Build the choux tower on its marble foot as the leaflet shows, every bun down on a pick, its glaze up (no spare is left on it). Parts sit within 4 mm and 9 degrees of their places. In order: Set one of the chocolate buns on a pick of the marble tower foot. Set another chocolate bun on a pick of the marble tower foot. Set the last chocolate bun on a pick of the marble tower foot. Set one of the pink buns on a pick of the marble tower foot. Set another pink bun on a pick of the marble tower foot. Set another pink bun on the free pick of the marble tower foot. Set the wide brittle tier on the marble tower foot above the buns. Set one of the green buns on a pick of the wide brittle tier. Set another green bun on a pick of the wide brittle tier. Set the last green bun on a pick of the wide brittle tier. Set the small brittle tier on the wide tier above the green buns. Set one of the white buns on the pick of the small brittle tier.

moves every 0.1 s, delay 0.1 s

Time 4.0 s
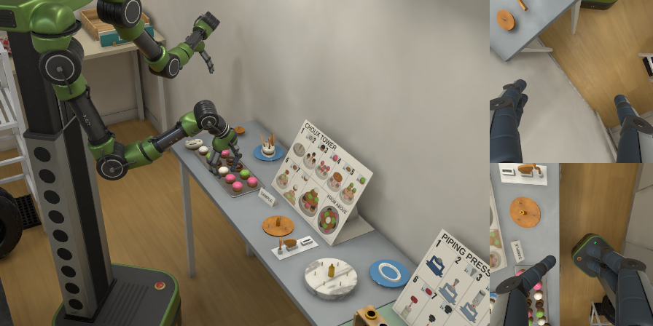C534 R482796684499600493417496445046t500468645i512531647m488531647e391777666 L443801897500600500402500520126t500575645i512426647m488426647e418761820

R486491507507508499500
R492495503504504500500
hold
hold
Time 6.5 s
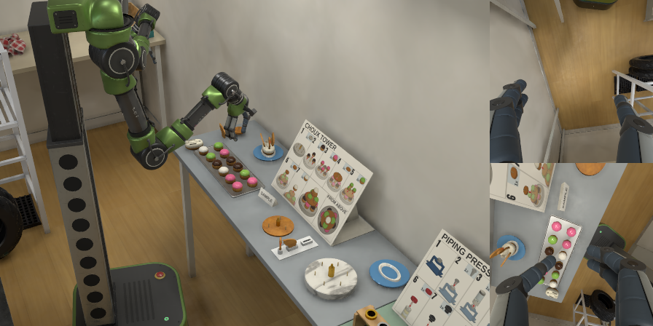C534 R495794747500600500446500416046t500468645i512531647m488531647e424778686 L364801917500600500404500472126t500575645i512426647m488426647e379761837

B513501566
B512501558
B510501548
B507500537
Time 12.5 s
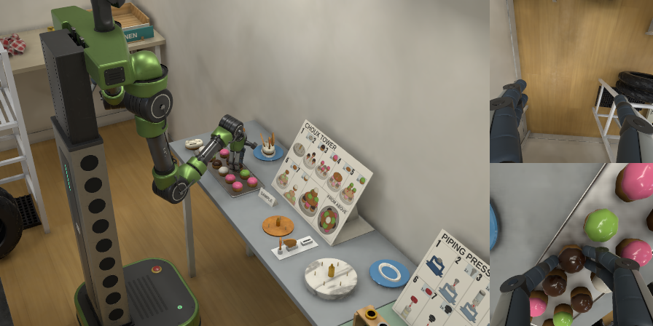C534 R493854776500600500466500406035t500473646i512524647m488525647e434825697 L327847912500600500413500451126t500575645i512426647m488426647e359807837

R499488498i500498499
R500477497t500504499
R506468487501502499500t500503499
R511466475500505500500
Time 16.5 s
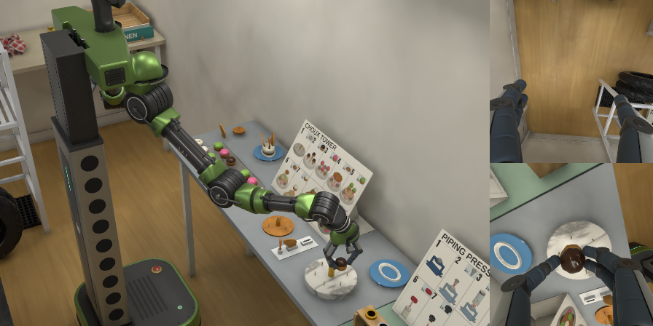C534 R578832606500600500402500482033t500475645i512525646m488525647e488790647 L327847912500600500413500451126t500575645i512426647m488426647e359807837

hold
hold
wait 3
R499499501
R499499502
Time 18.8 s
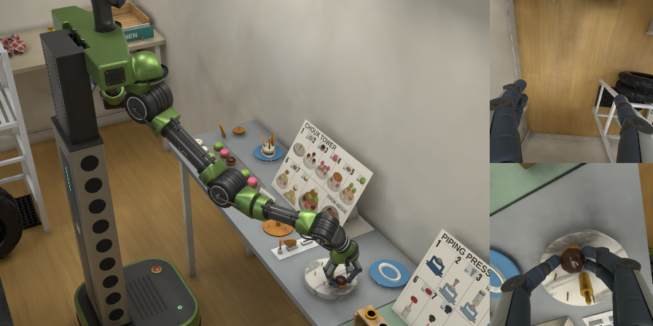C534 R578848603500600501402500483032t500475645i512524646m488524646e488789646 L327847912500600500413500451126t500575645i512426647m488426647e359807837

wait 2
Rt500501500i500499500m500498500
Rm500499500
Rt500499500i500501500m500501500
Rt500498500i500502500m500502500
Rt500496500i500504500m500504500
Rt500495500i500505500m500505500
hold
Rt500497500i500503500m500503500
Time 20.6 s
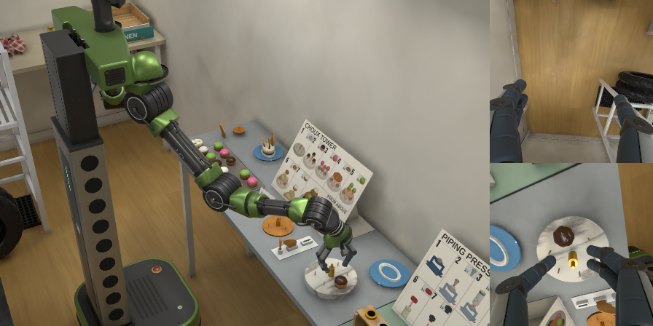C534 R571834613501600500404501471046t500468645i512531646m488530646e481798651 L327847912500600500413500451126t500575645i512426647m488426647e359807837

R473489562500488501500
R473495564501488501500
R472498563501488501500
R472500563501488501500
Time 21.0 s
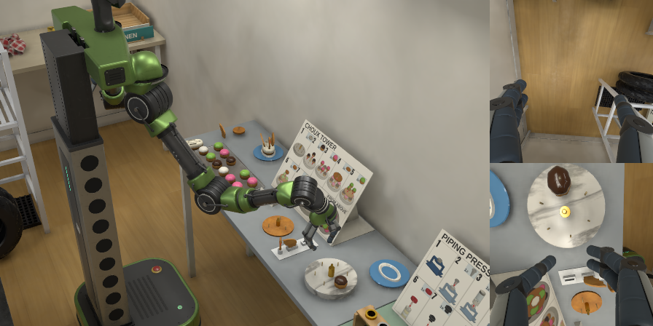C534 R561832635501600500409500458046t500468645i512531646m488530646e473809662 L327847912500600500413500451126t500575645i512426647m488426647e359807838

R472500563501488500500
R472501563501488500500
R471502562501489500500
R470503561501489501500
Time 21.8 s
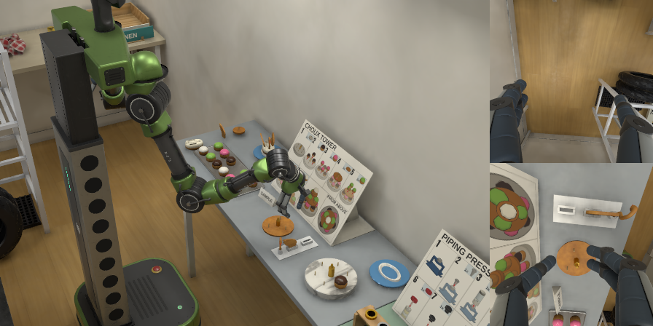C534 R540833680500600499425500434046t500468645i512531646m488530646e453821681 L327847912500600500413500451126t500575645i512426647m488426647e359807837

R470504560501488500500
R470505560501488501500
R470505560501489501500
R469505559501488500500
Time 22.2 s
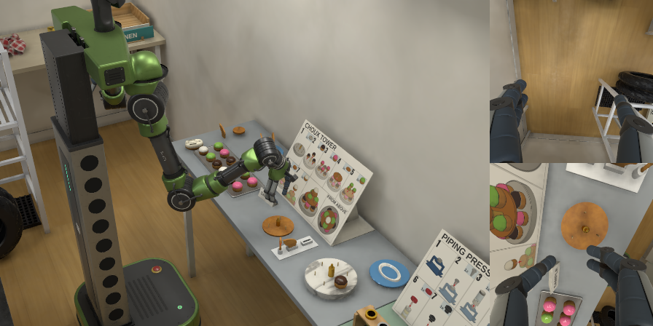C534 R529835702500600500436500423046t500468645i512531646m488530646e444824686 L327847912500600500413500451126t500575645i512426647m488426647e359807837

R469504559501488500500
R469504559501488500500
R470504560501488500500
R470505560501488500500
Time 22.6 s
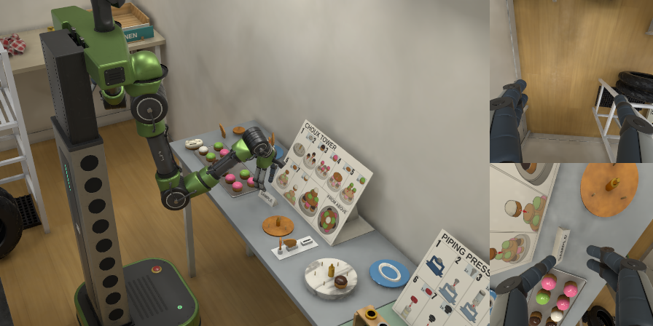C534 R518836723501600500448500415046t500468645i512531646m488530646e437825689 L327847912500600500413500451126t500575645i512426647m488426647e359807837

R471505560501488500500
R470505559501488501500
R470504560501488501500
R470504560501488500500
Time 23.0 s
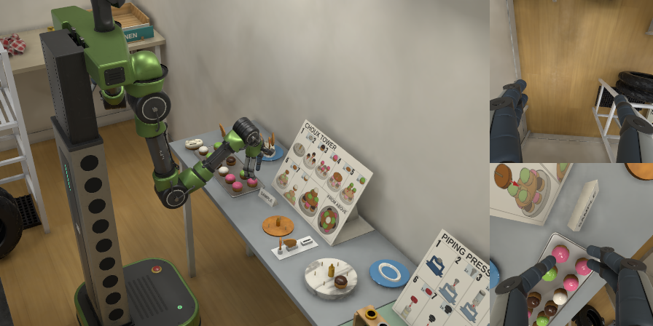C534 R507838745500600500461500408046t500468645i512531646m488530646e435825692 L327847912500600500413500451126t500575645i512426647m488426647e359807837

R470504560501488500500
R470504560501488500500
R470504560501488500500
R470505560501488500500
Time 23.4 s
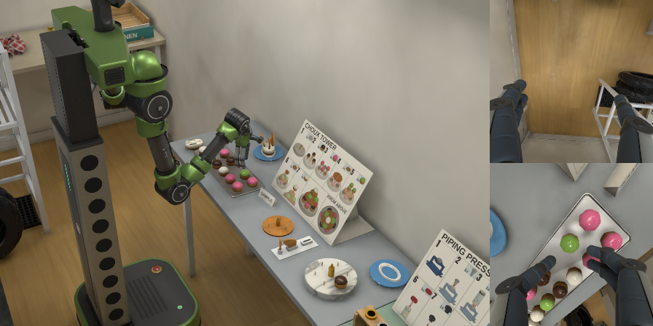C534 R496840767501600500476500403046t500468645i512531646m488530646e437825697 L327847912500600500413500451126t500575645i512426647m488426647e359807837

R471506558501488500500
R475506549501490500500
R481505537501493500500
R489502520501496501500
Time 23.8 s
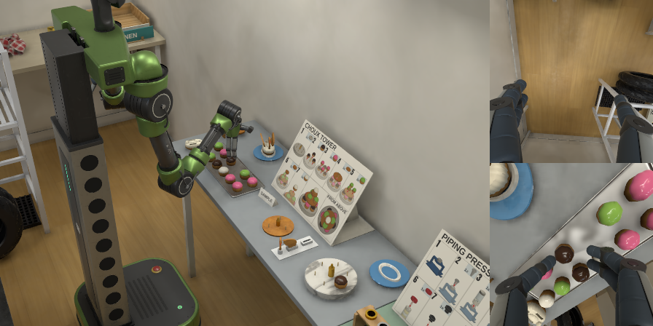C534 R487842786501600500488500401046t500468645i512531646m488530646e438823705 L327847912500600500413500451126t500575645i512426647m488426647e359807837

R495500508
hold
hold
hold
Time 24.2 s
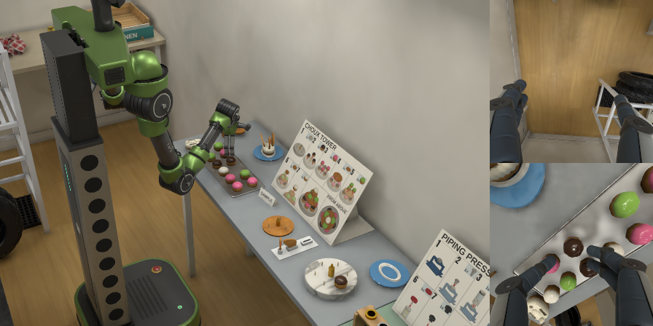C534 R485842788500600500490500401046t500468645i512531646m488530646e439823706 L327847912500600500413500451126t500575645i512426647m488426647e359807837

hold
hold
hold
R500500498
R500500497
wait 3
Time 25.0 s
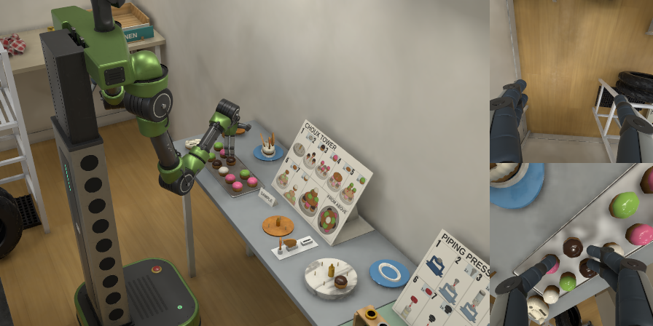C534 R486843788500600500490500401046t500468645i512531646m488530646e439823706 L327847912500600500413500451126t500575645i512426647m488426647e359807837

R500511498
R500521498
R500526498
R500522498
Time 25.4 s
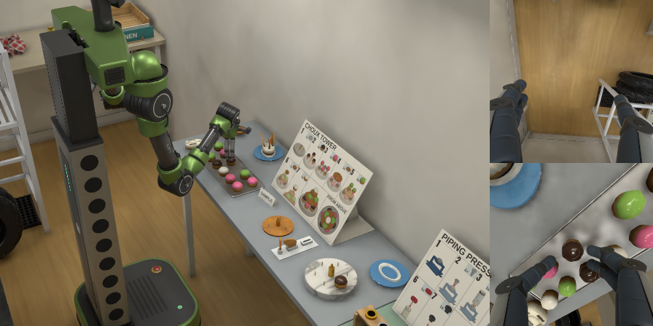C534 R486848788500600500490500401046t500468645i512531646m488530646e437823704 L327847912500600500413500451126t500575645i512426647m488426647e359807837

R500517499
R499513499
R499507499
R499503498
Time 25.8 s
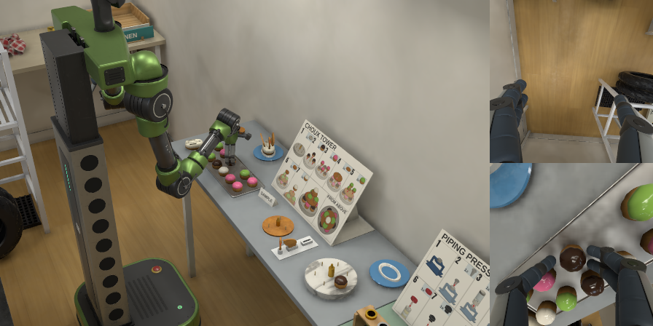C534 R486854788500600500490500401046t500468645i512531646m488530646e436824703 L327847912500600500413500451126t500575645i512426647m488426647e359807837

hold
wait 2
Rt500504500i500495500m500496500
hold
Rt500504500m500496500
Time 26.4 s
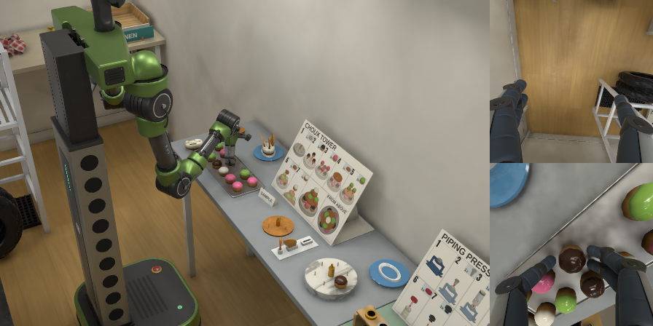C534 R486854787500600500490500401042t500470645i512529646m488529646e436824702 L327847912500600500413500451126t500575645i512426647m488426647e359807837

Rt500504500i500495500m500496500
Rt500499500i500496500m500500501
Rt500499500i500496500m500501500
Rt500502500i500499500m500499500
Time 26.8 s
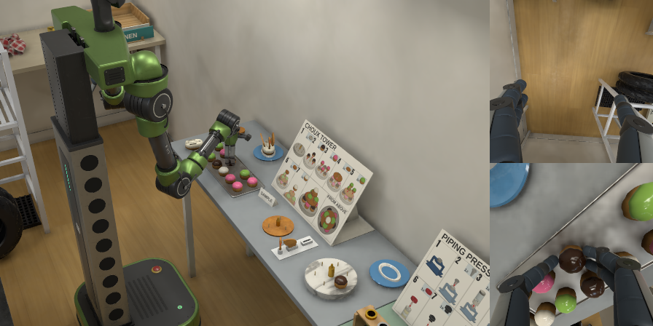C534 R486854787500600500490500401038t500471645i512524647m488527647e436824702 L327847912500600500413500451126t500575645i512426647m488426647e359807837

Rt500505499m500497499
R500493499
R500482499i500499499
R503474492500501499500i500498500
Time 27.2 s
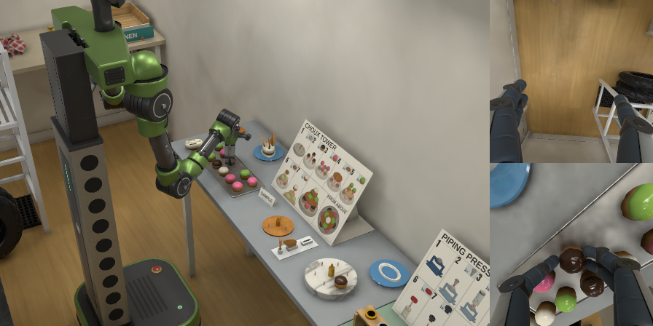C534 R486852787500600500490500401036t500473645i512525647m488527646e437824703 L327847912500600500413500451126t500575645i512426647m488426647e359807837

R508473478500503499500
R514476463500505500500i500498500
R518478451500506500500
R521480444500507500500
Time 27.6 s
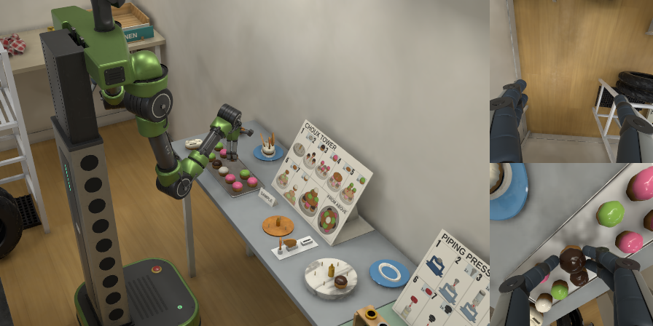C534 R490843777500600501485501401035t500473645i512525647m488526646e437824700 L327847912500600500413500451126t500575645i512426647m488426647e359807837

R523482441499507500500
R524485441499508500500
R524487441499508500500
R524490441500508500500
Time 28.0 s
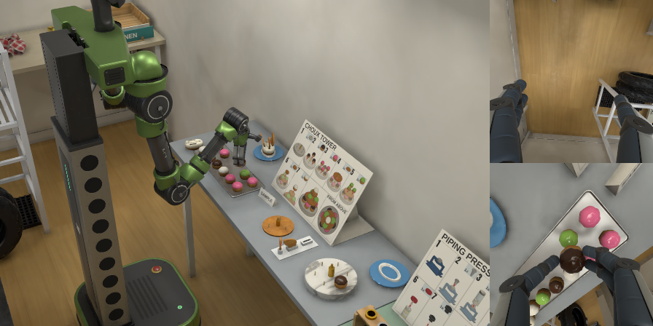C534 R499837756500600501475501403035t500473645i512525647m488526646e435825694 L327847912500600500413500451126t500575645i512426647m488426647e359807837

R525491440500507500500
R526493440499507500500
R526493440499508500500
R526494441499508500500t500502500i500497499
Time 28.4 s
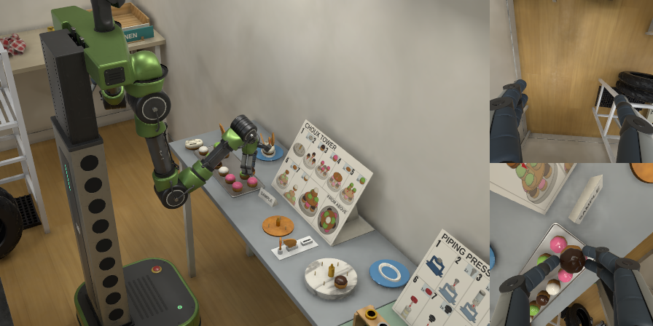C534 R508834735500600501467501406035t500474645i512525647m488526646e435825690 L327847912500600500413500451126t500575645i512426647m488426647e359807837

R526494441500508500500
R526494440499508500500
R525494440499508500500
R525494440499507500500
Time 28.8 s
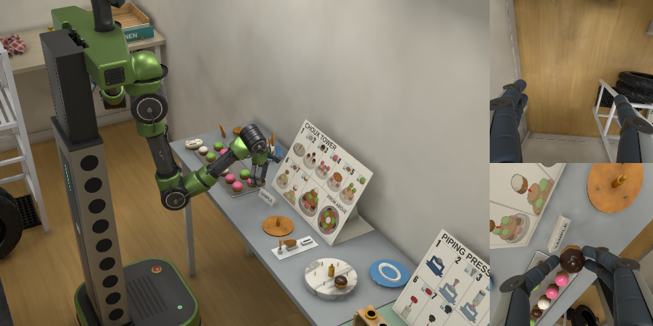C534 R518832715500600501457501410035t500473645i512524646m488526646e440825688 L327847912500600500413500451126t500575645i512426647m488426647e359807837

R526495440500507500500
R526494440499507500500
R526494440499508500500
R526494441499508500500
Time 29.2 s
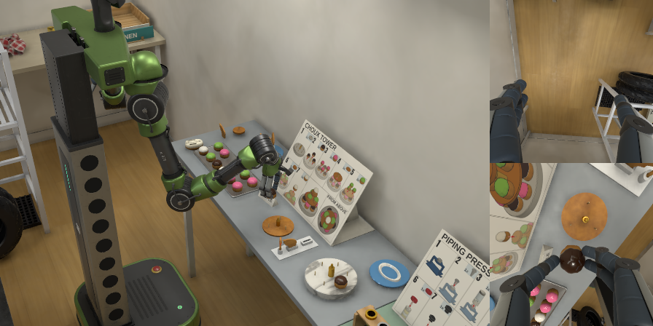C534 R527830694500600500449500414034t500474645i512524646m488526646e448823684 L327847912500600500413500451126t500575645i512426647m488426647e359807838

R526495441500508499500
R525495440500507499500
R525495440499507499500
R525496440499507500500
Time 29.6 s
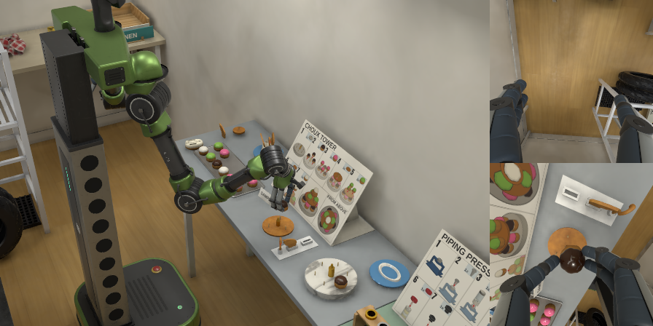C534 R537828673500600501442501419034t500474645i512524646m488526646e457820677 L327847912500600500413500451126t500575645i512426647m488426647e359807838

R525497440499508500500
R524498439500508500500
R523500439500508500500
R522502439500507500500
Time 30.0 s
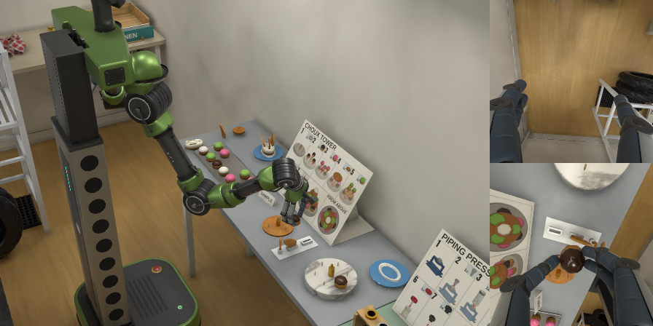C534 R546828651500600501434500425034t500474645i512524646m488526646e466814667 L327847912500600500413500451126t500575645i512426647m488426647e359807838

R520505439499507499500
R519508439499508499500
R518511439499508499500
R516511445499507499500m500498500
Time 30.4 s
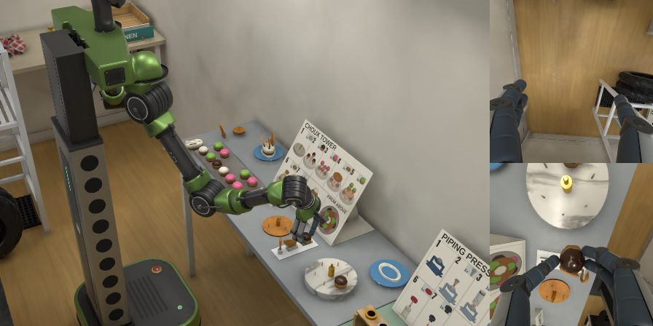C534 R554831630500600501427500431034t500474645i512524646m488526646e472808657 L327847912500600500413500451126t500575645i512426647m488426647e359807838

R513510455499505499500
R508507470
R503504485500502500500t500503500
R500501495
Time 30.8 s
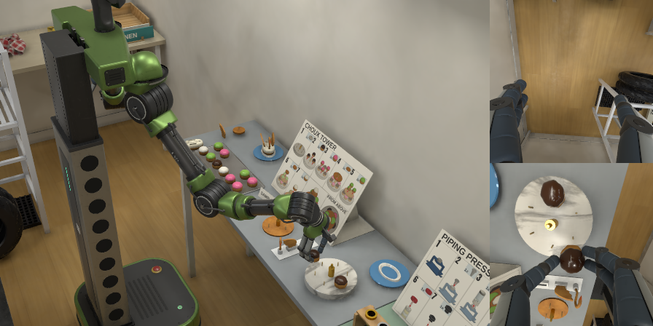C534 R558834617500600500424500435034t500474645i512524646m488525646e476803651 L327847912500600500413500451126t500575645i512426647m488426647e359807838

hold
hold
hold
hold
Rt500503499i500497499m500497500
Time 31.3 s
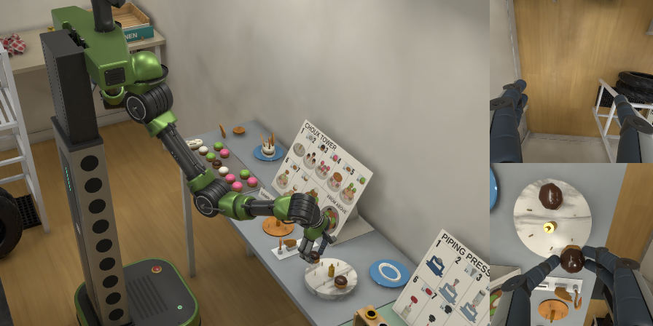C534 R558834617500600500424500435033t500474646i512524646m488526646e476803651 L327847912500600500413500451126t500575645i512426647m488426647e359807838

hold
hold
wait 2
R499500501
hold
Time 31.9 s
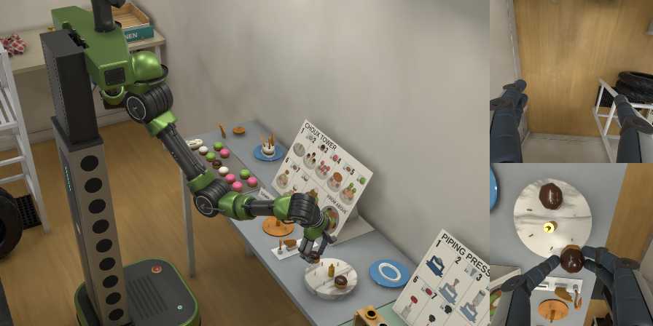C534 R558834617500600500424500435033t500474645i512523646m488525647e476803651 L327847912500600500413500451126t500575645i512426647m488426647e359807837

hold
hold
R502510496
R504520493
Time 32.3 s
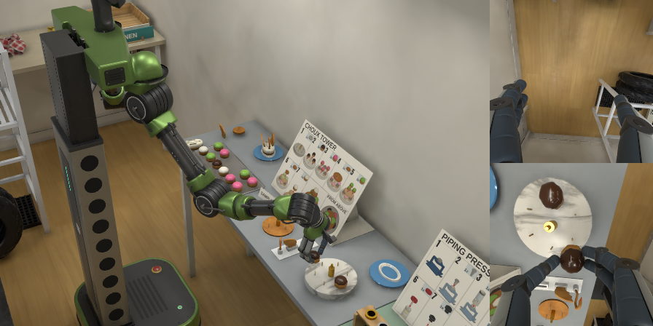C534 R558835617500600500424500435033t500474645i512523646m488525647e475803651 L327847912500600500413500451126t500575645i512426647m488426647e359807838

R504524493
R503522495
R501518497
R500515499
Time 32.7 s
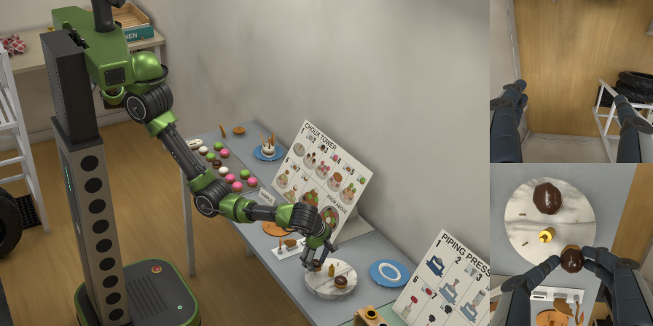C534 R559843615500600501424500435032t500474645i512523646m488525647e476803651 L327847912500600500413500451126t500575645i512426647m488426647e359807838

R499511500
R499509500
R500508500
R500506500
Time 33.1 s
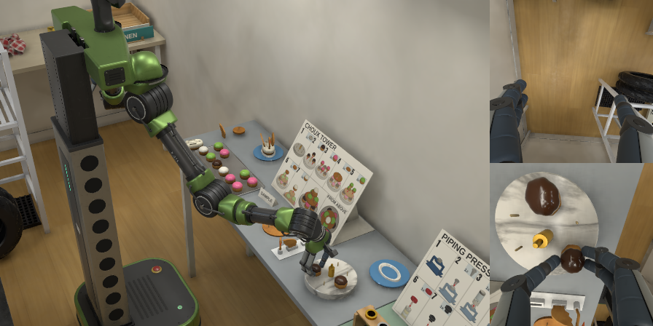C534 R559847615500600500424500435032t500475645i512523646m488525647e475803651 L327847912500600500413500451126t500575645i512426647m488426647e359807838

hold
R499501500
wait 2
Rt500501500i500499500m500499500
Rt500499500i500500501m500500501
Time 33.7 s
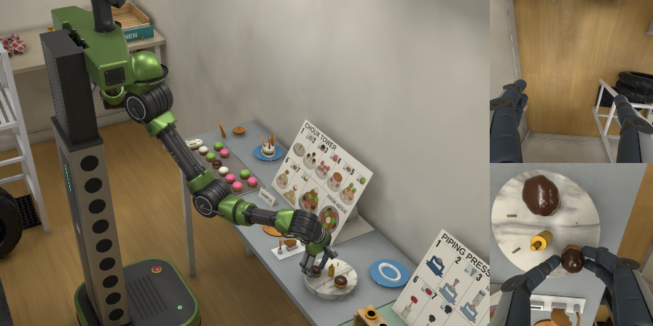C534 R559848615500600500424500435032t500475645i512523646m488525647e475803651 L327847912500600500413500451126t500575645i512426647m488426647e359807838

Rt500498500i500502500m500502500
Rt500497500i500503500m500503500
Rt500496500i500504499m500504499
Rt500495500i500505500m500505500
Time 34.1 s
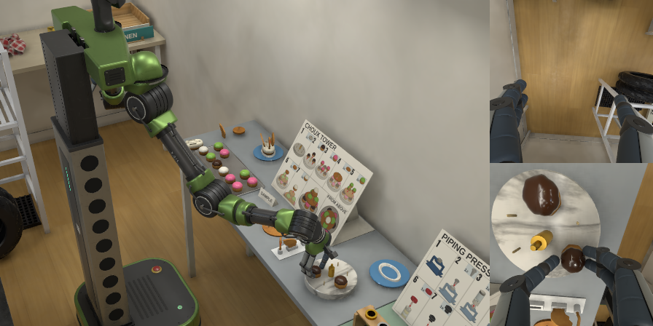C534 R559848615500600500424500435038t500472645i512526646m488528647e475803651 L327847912500600500413500451126t500575645i512426647m488426647e359807838

Ri500504500
Ri500503501m500502500
hold
Rt500499500
R499495500i500501500
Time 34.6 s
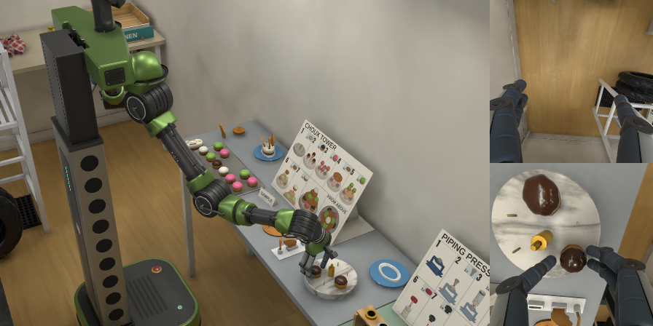C534 R559848615500600500424500435045t500469645i512530647m488531647e475803651 L327847912500600500413500451126t500575645i512426647m488426647e359807838

R499485500
R496477507500499500500
R490473519500497500500
R483473533500496500500
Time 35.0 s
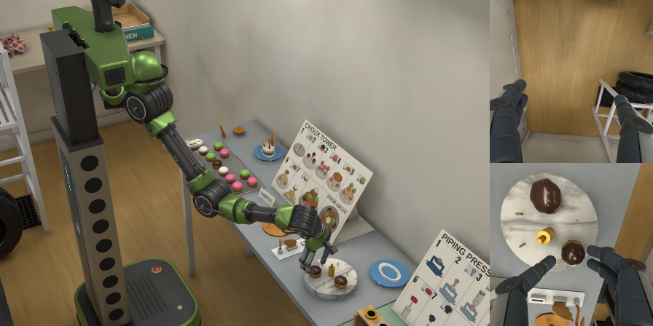C534 R558841618500600500424500435046t500468645i512531647m488531647e474804652 L327847912500600500413500451126t500575645i512426647m488426647e359807838

R477473544500494500500
R474473551500494500500
R472476555500493500500
R471480556500493500500
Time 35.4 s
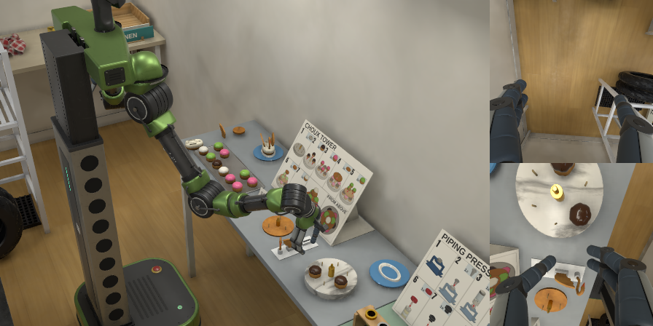C534 R550832635501600499429500429046t500468645i512531647m488531647e468811661 L327847912500600500413500451126t500575645i512426647m488426647e359807837

R471486557501493501500
R470492558501494501500
R470497558501494501500
R469501558501494500500
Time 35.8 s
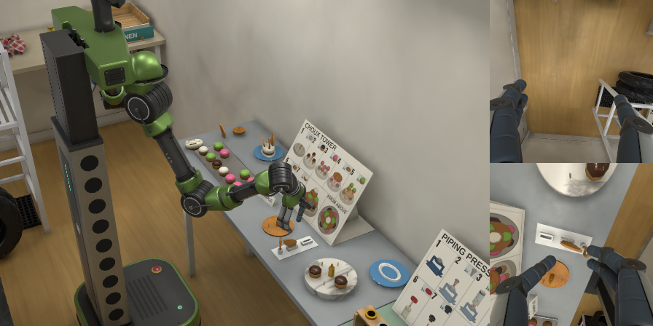C534 R539828655501600499435500424046t500468645i512531647m488531647e460818671 L327847912500600500413500451126t500575645i512426647m488426647e359807837

R469503557501494500500
R469505557501494501500
R470506557501494501500
R470507557501493501500
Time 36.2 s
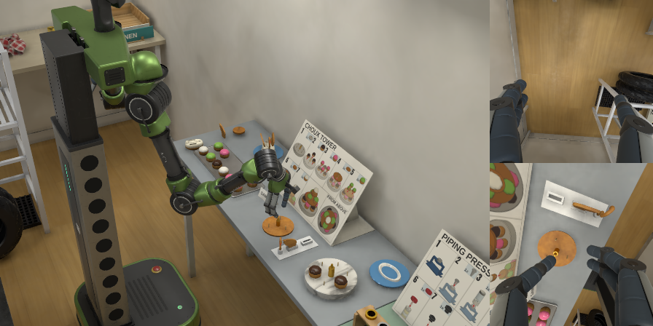C534 R528830676500600500441500419046t500468645i512531647m488531647e449823679 L327847912500600500413500451126t500575645i512426647m488426647e359807837

R470507557501493500500
R469506557501494500500
R469506557501494500500
R469506556501494500500
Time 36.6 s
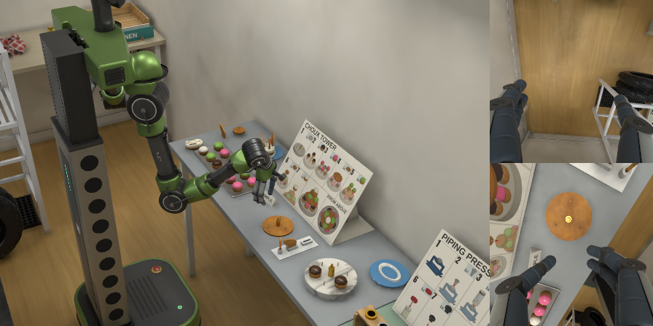C534 R517832697501600500448500415046t500468645i512531647m488531647e437825685 L327847912500600500413500451126t500575645i512426647m488426647e359807838

R470507556501494500500
R470507556501494500500
R470507557501494500500
R469506557501494500500
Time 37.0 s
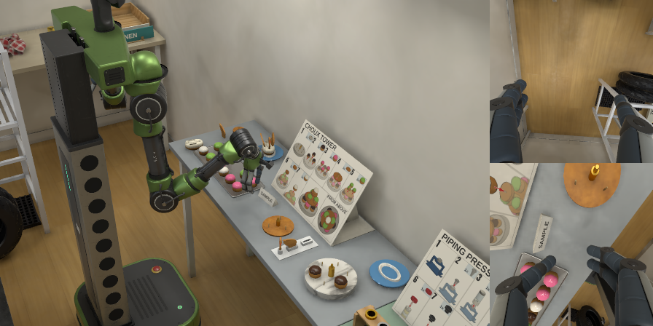C534 R506834718501600500454500411046t500468645i512531647m488531647e427826686 L327847912500600500413500451126t500575645i512426647m488426647e359807838

R469506557501494500500
R469506556501494500500
R469507556501494501500
R470506556501494501500
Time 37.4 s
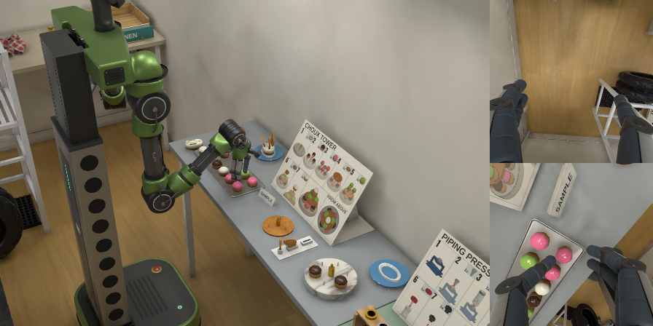C534 R495837738501600499461500408046t500468645i512531647m488531647e424826685 L327847912500600500413500451126t500575645i512426647m488426647e359807837

R470506557501494500500
R470506557501494500500
R469507557501494500500
R469507557501494500500
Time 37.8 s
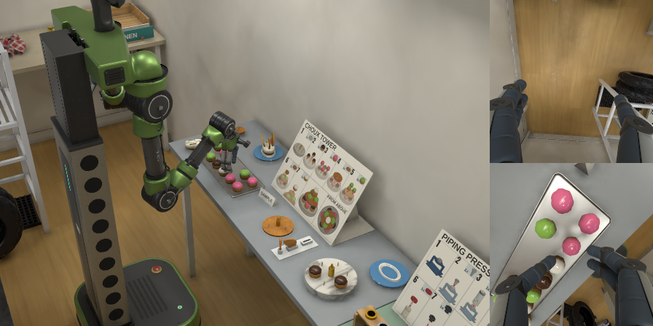C534 R484839759501600499468500405046t500468645i512531647m488531647e426826688 L327847912500600500413500451126t500575645i512426647m488426647e359807837

R469507557501494500500
R472507551501494500500
R478506541501495501500
R485505527
